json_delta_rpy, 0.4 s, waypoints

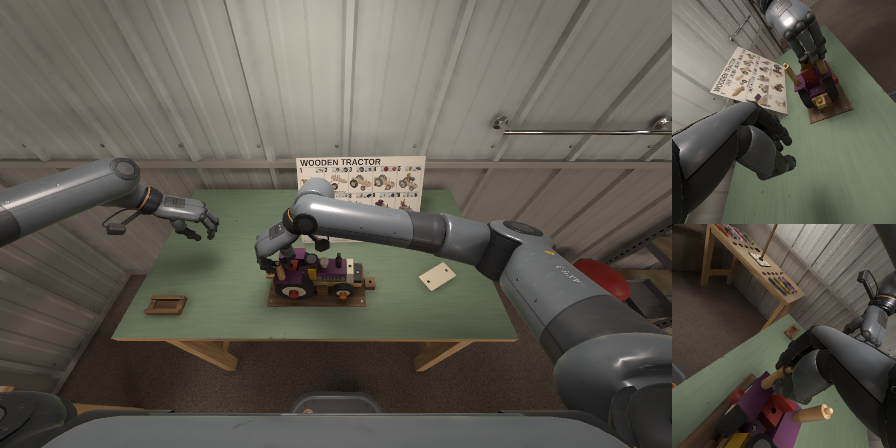R 428 146 1007, -2 3 -100, -23 97 4, 9, tips 16 32 123, 25 61 124, 6 55 124, -14 43 56. L 520 366 1013, 1 -1 -100, -34 94 -1, 15, tips 17 -31 124, 25 -63 124, 6 -62 124, -13 -40 67. Base. Head 0 50. Camera 126 0 1529, 64 0 -77, 0 -100 0

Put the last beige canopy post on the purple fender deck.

{"right": {"position": {"x": -0.7, "y": -0.4, "z": -3.5}, "rotation": {"roll": -0.3, "pitch": 0.2, "yaw": 0.0}, "grip": 0.16, "thumb": {"thumb_x": -0.1, "thumb_y": -3.0, "thumb_z": 0.0}, "index": {"index_x": 0.1, "index_y": 3.6, "index_z": 0.2}, "middle": {"middle_x": 0.0, "middle_y": 3.2, "middle_z": 0.1}, "ring": {"ring_x": 0.1, "ring_y": 0.0, "ring_z": -0.1}}, "left": {"position": {"x": 0.3, "y": 0.0, "z": -0.3}, "thumb": {"thumb_x": 0.1, "thumb_y": 0.6, "thumb_z": 0.0}, "index": {"index_x": -0.4, "index_y": -0.1, "index_z": 0.0}, "middle": {"middle_x": 0.0, "middle_y": -0.1, "middle_z": 0.0}, "ring": {"ring_x": -0.1, "ring_y": 0.0, "ring_z": 0.1}}, "head": {"pan": 0.0, "tilt": 0.1}}
